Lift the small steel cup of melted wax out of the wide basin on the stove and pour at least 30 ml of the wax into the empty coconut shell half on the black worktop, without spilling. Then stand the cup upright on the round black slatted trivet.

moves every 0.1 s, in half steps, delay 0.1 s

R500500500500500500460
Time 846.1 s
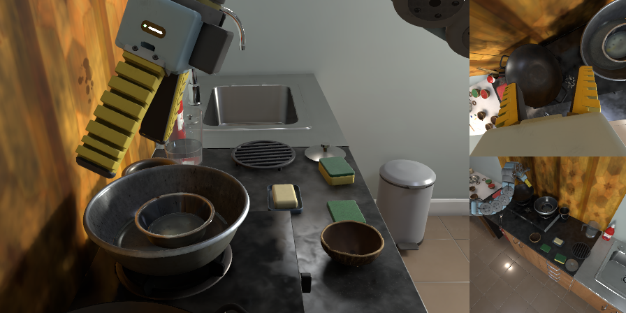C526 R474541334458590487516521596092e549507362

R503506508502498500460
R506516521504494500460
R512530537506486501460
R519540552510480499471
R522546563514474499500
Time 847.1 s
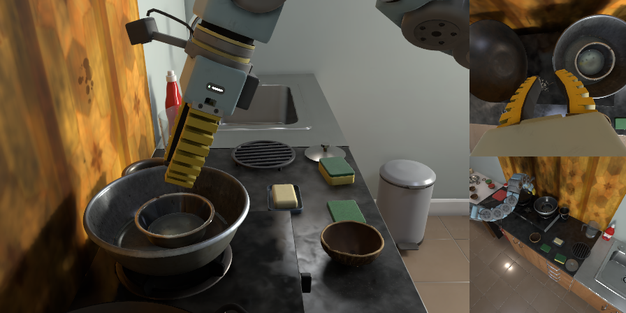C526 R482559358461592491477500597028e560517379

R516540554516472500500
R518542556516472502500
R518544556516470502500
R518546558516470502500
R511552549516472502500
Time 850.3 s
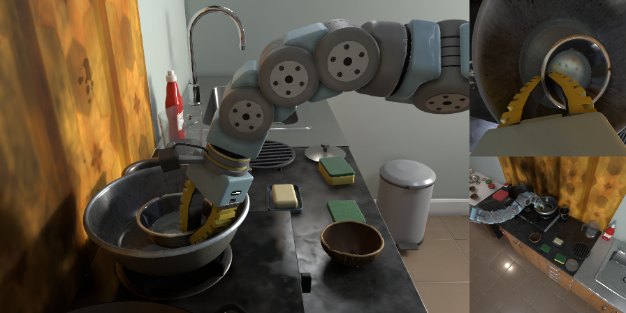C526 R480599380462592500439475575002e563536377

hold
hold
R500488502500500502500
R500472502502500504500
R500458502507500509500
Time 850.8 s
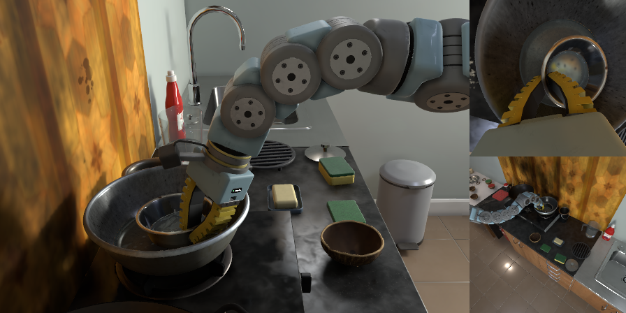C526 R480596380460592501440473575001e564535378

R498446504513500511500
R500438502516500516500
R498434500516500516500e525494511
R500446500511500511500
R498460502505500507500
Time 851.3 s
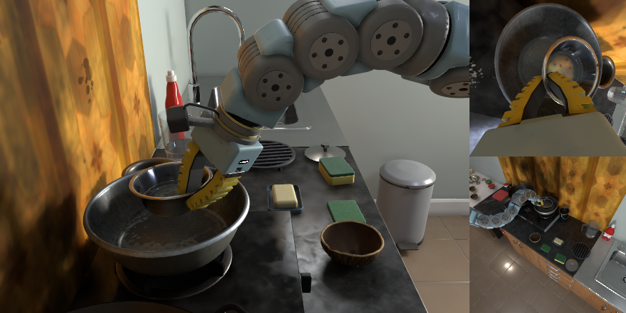C526 R480579380449585513445456571001e570532381

R498480504
R498492502
hold
hold
hold
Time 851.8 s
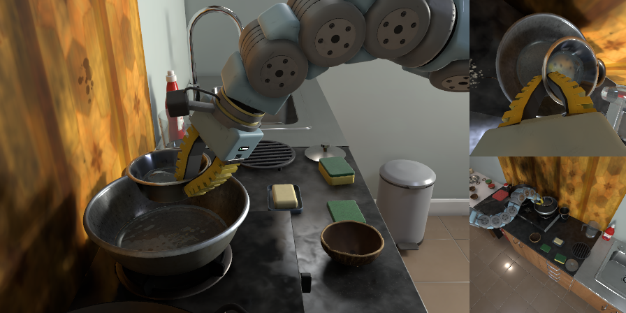C526 R480577381448584514445455570001e570531382

hold
hold
R518492500500504500500
R542486498500508498500
R573494498498512496500
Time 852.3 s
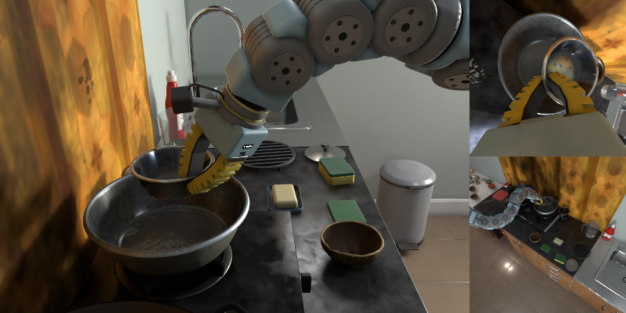C526 R485575381448584516448455572001e573531384

R593498498498518496500
R605500497498522496500
R609504497496524496500
R609510497496528496500
R603518499496530496500e560506504
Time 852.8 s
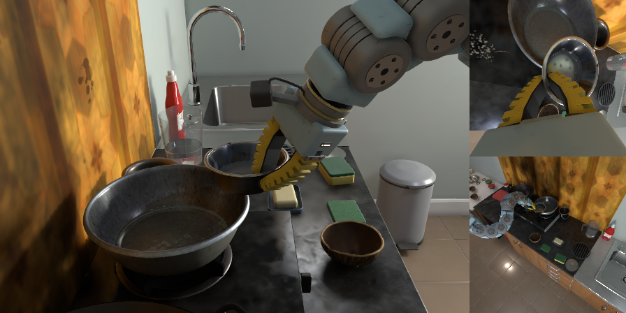C526 R513575379454585525464456582001e592534388

R589548497494530497500e560510504
R576574500490528501500e563534497
R573586496488526501500e568548489
R569584497488524503500e568548487
R568582499488522503500e571544489
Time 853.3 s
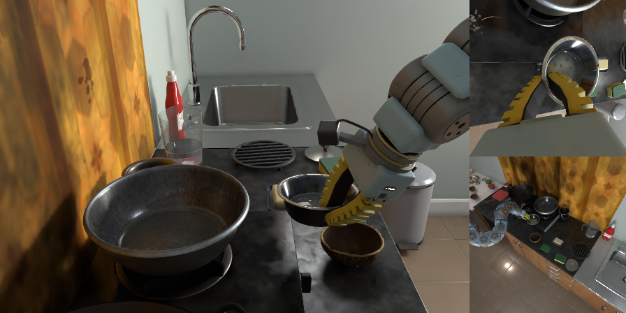C526 R535594378461587529487464592001e611543387

R564576499490518503500
R550558499492510503500
R536538498494504503500
R518516500
hold
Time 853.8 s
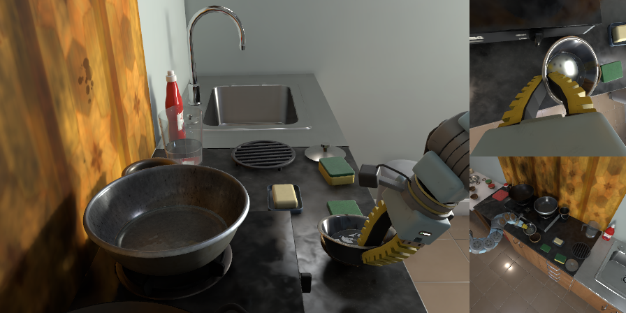C526 R547608378461588526497470595001e625549385

R500500500
hold
hold
hold
hold
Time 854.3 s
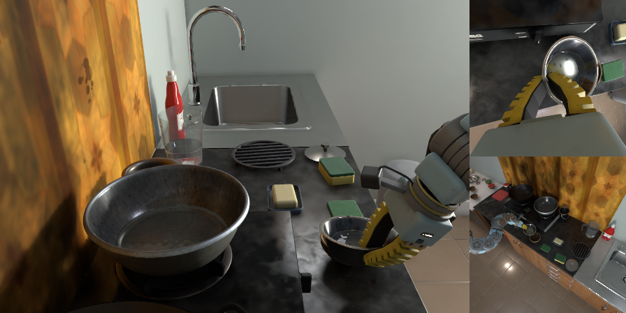C526 R547608378461588526497470595001e625550385

hold
hold
hold
hold
hold
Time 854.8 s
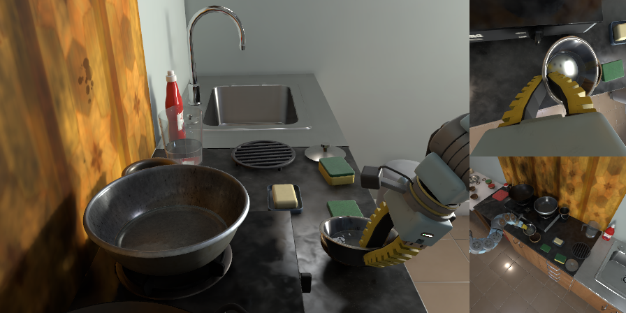C526 R547608378461588526497470595001e625550385

hold
hold
hold
hold
hold
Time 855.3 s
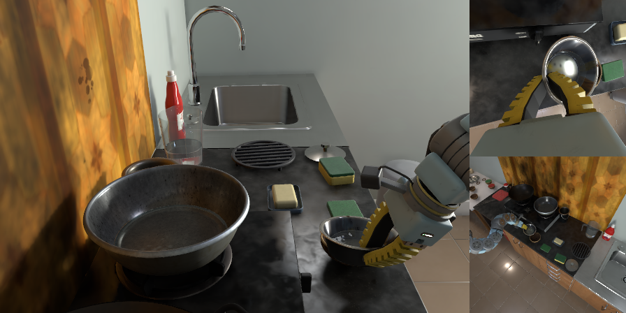C526 R547608378461588526497470595001e625550385

hold
R500498500498500500500
R500494502490498501500
R500488504482498502500
R500484504477500504500
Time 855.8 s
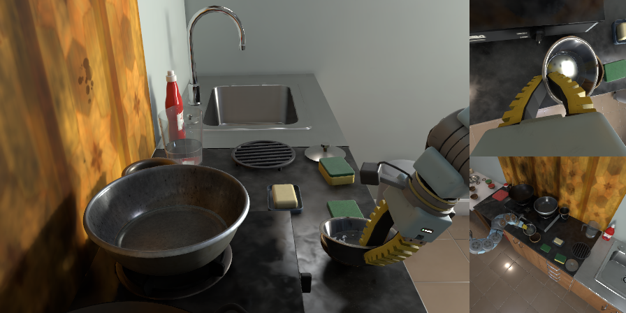C526 R548607378460590519496478597001e627549387

R499482506473500505500
R501484508473500505500
R501486510477500506500
R501486508479500506500
R501488506481500504500e516496516
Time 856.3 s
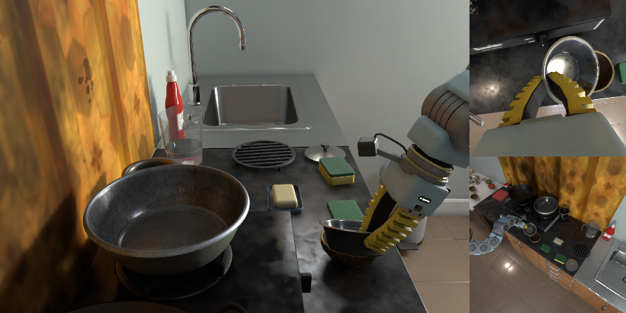C526 R548603380456590498497501600001e633549391

R501490506481500504500
R501490510481500504500
R503490510481500504500
R503490510481500504500
R503492510483500504500
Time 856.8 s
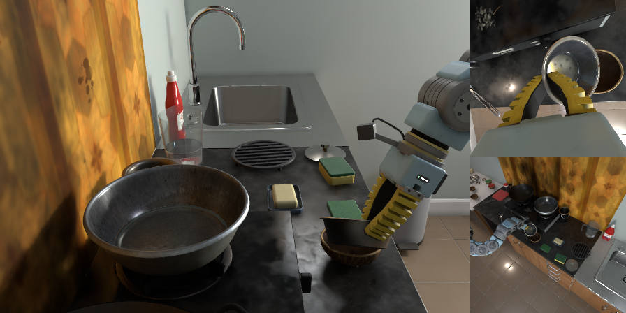C526 R548600383453586481496519598001e636550394

R501492510483500504500
R501490510481500504500
R503490512482500502500
R505492515482500502500
R503490514481500504500
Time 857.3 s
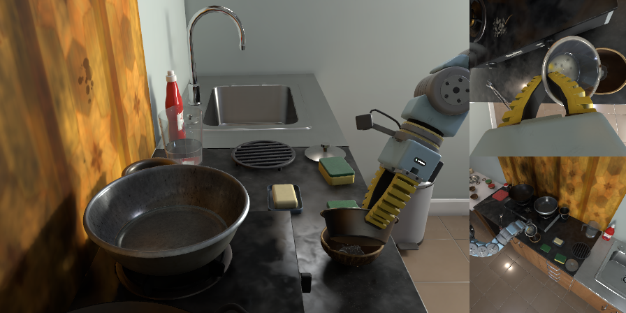C526 R549597386450580466495537593001e637553396

R502490516481500504500
R502492516479500504500
R502490516479500504500
R504490517479500504500
R504490519477500504500
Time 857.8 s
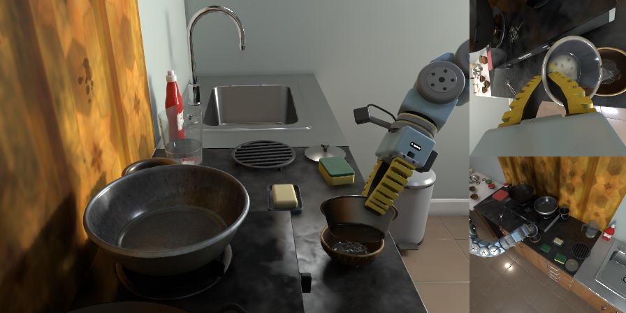C526 R550595390447569451493554584001e636557399

R502488522476500503500
R503490524476500503500
R506492523475500505500
R504492521477500504500
R502492516482500502500
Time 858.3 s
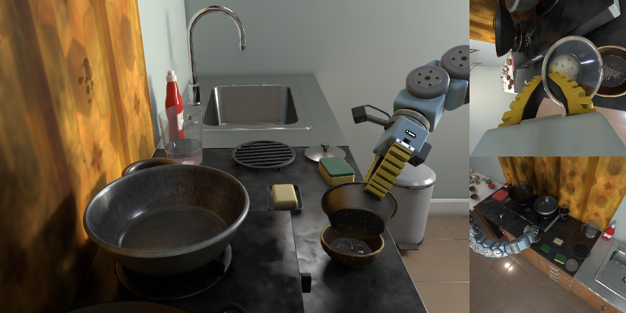C526 R551592396444552436490573568001e633560405

R501496510
R502502502498500500500
R500500498
hold
hold
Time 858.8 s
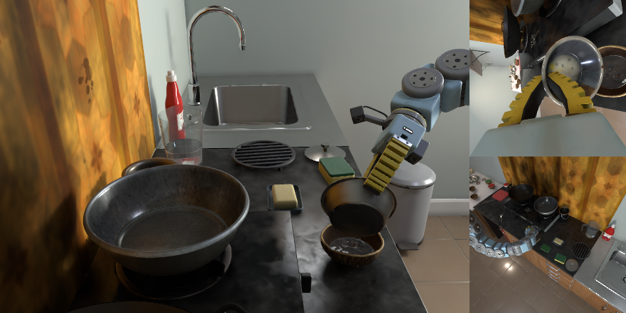C526 R551592398444549434489575565001e633561406

hold
hold
hold
hold
hold
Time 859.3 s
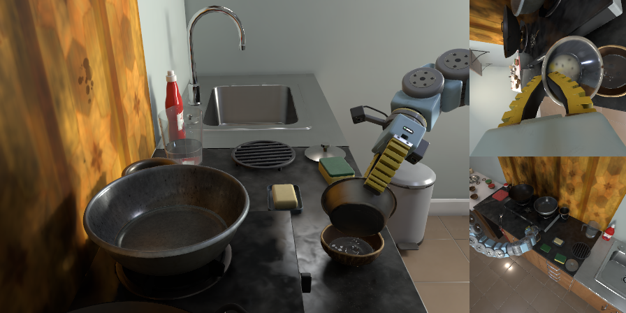C526 R551592398444549434489575565001e633561406

hold
hold
R499500492508500499500
R496500481521500496500
R495502473529502495500
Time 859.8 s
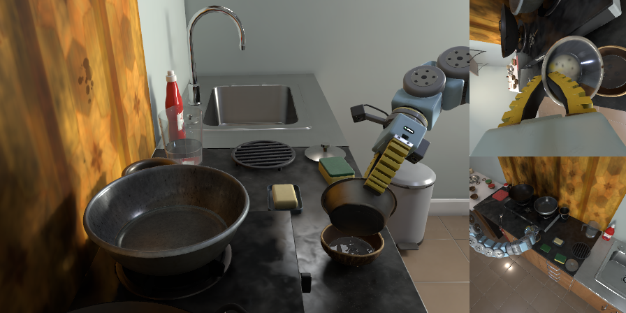C526 R551592396445556438491570571001e634560404

R493500471533500495500e518476480
R495502471533500493500
R495506471535500494500
R493508475535500496500
R490508485535500496500
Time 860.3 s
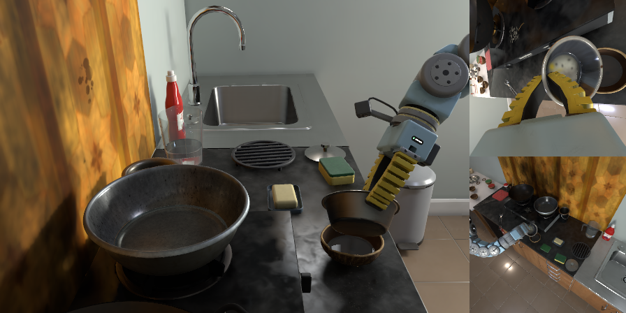C526 R549593388449576461495543590001e637552399

R486508501535500494500
R478506520535500494500
R469506547535500494500
R465508567535498494500
R459508580537498496500
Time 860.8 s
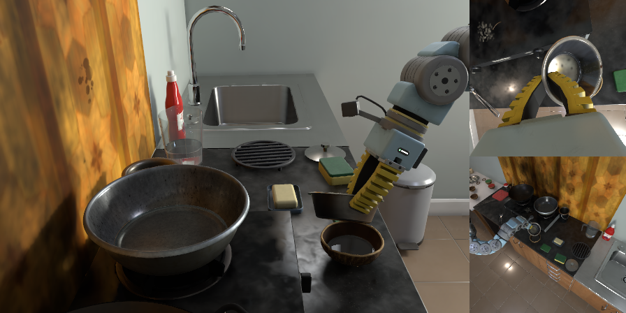C526 R542595396454588488495511599000e629545402

R457510586539496496500
R458514592541496496500e451494507
R458516592541496496500e452502501
R460522590539494496500
R460528594539494496500e452512495
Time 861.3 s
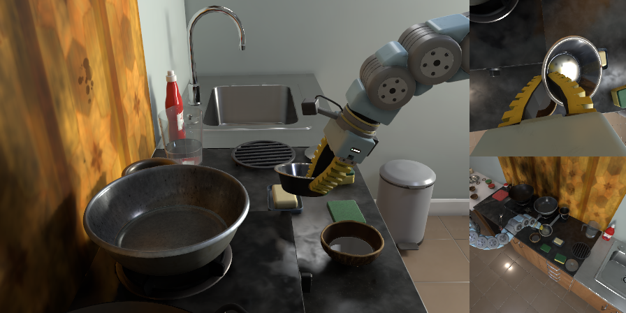C526 R530600421458589517489477597000e614543405

R462534593537496496500e449524487
R465542589535496496500e449528485
R465540589526496497500e445532486
R467534587516498498500e441532488
R471526567508498499500
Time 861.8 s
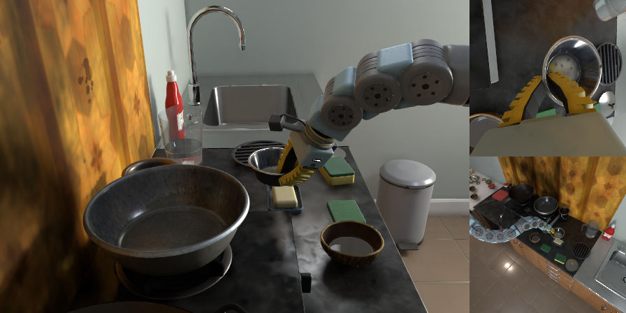C526 R519611447459584536483455588000e598550402

R481520542504498500500
R496512522
R500504504502500500500
hold
hold
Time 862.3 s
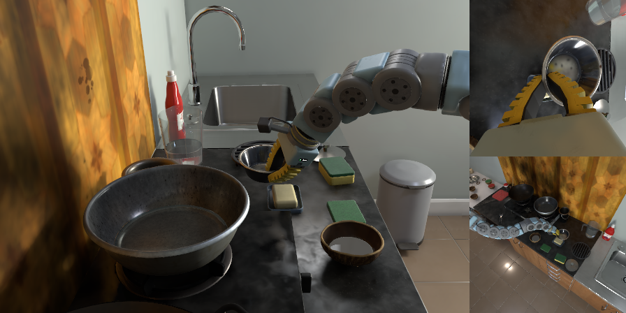C526 R516614452459583537482453586000e593551402

R500500500
hold
B500499500
B500492500
B500479500
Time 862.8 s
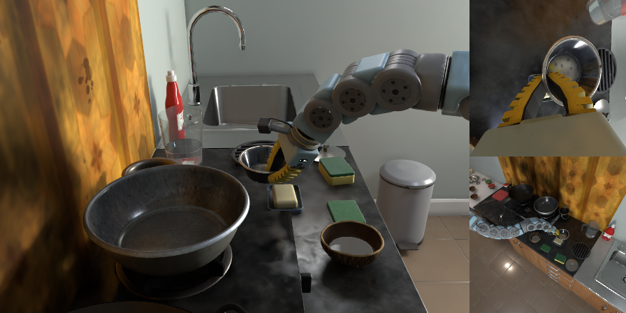C526 R516614453459583537483453587000e593551403

B499465500
B499454500
B500446501
B500442501
B499441500
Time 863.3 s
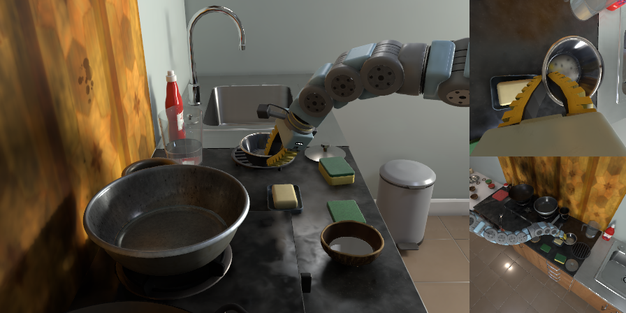C526 R517614479459583537482453586000e594551429

B499444500
B499450500
B499460501
B500472501
B500485500
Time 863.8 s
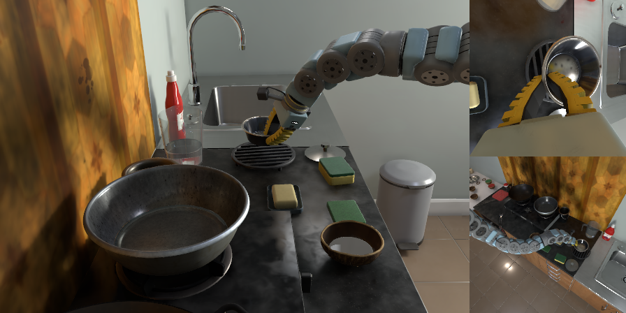C526 R518613505459583537482453586000e595551454

hold
hold
hold
hold
hold
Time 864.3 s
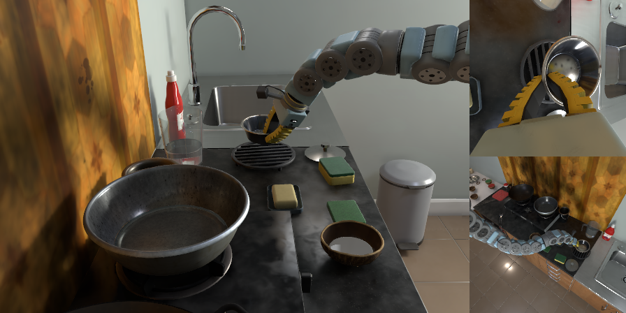C526 R518614505459583537482453586000e595551455

hold
hold
hold
hold
hold
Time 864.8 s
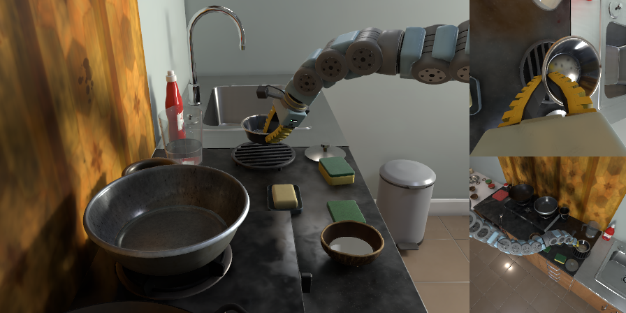C526 R518614505459583537482453586000e595551455

hold
hold
hold
hold
hold
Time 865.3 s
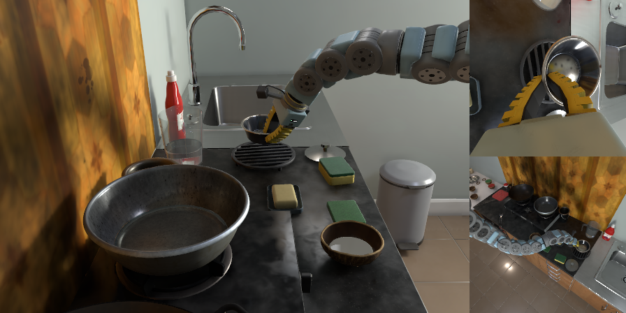C526 R518614505459583537482453586000e595551455

hold
hold
hold
hold
hold
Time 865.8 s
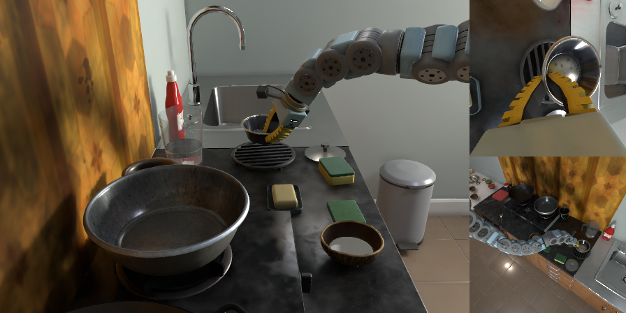C526 R518614505459583537482453586000e595551455

R498516498496500498500
R496532496492500497500
R496534496494500497500
R502534498496500498500
R502530498
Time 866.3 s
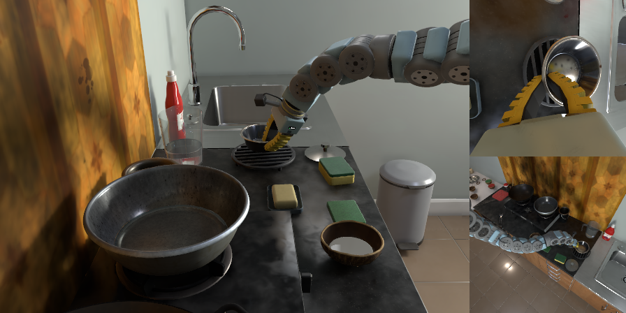C526 R518622505461586532481458589000e591552454

R498520500
R498508500
hold
hold
R500500500
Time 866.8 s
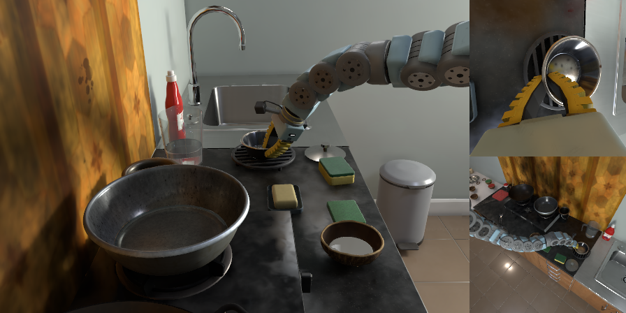C526 R518624505461586532481458589000e590553453

hold
R500500500500500500514
hold
hold
hold
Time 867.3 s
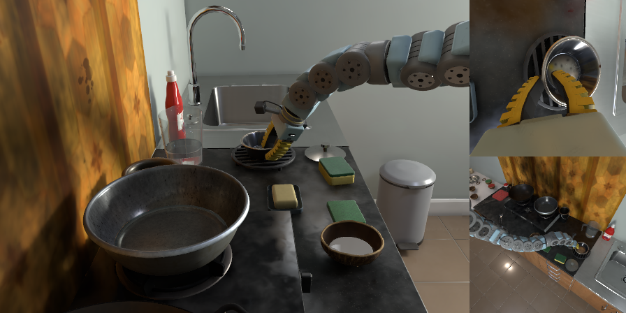C526 R518624505461586532481458589021e590553453

hold
hold
R504484498500500500540
R509462495500500500540
R513438489500500500540
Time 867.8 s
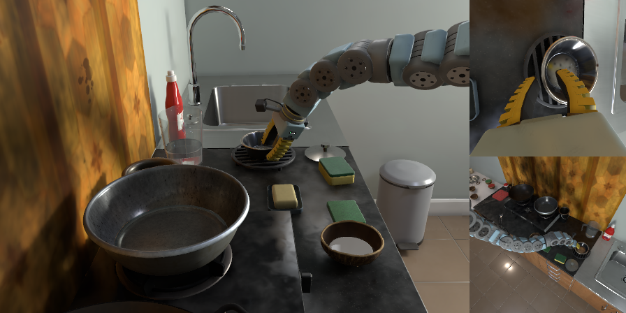C526 R519620504461586533481458589053e593552454

R516420486498500500539
R520414484
R518416482
R518436486
R511458491
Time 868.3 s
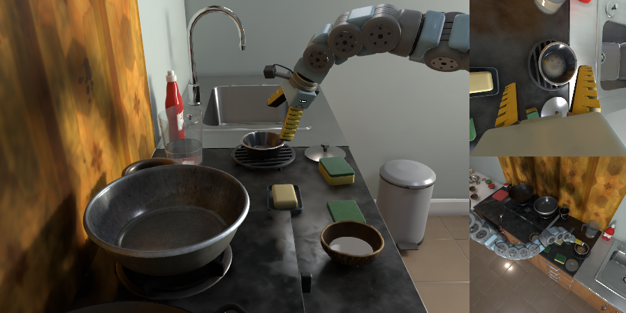C526 R524598500461586533482458589092e604545459

R505480494
hold
R500500500
hold
hold
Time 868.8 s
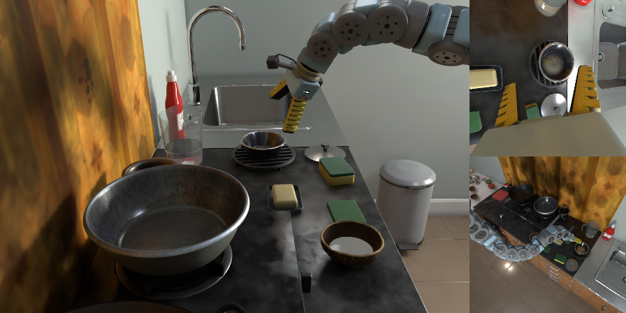C526 R525595499461586532481458589092e604543460

hold
hold
hold
hold
hold
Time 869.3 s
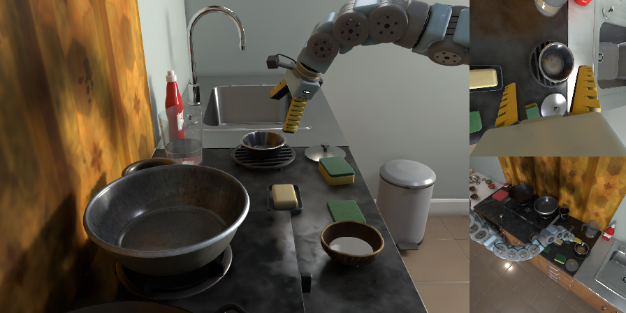C526 R525595499461586532481459589092e604543460

hold
hold
hold
hold
hold
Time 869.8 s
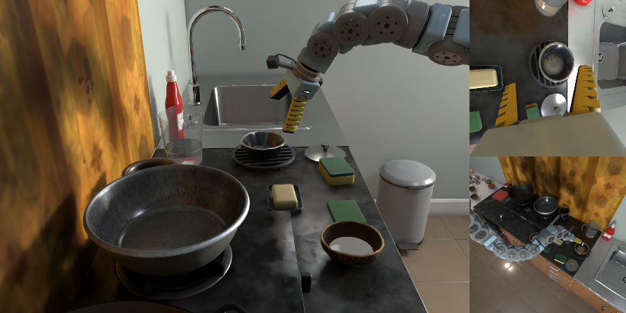C526 R525595499461586532481459589092e604543460

hold
hold
hold
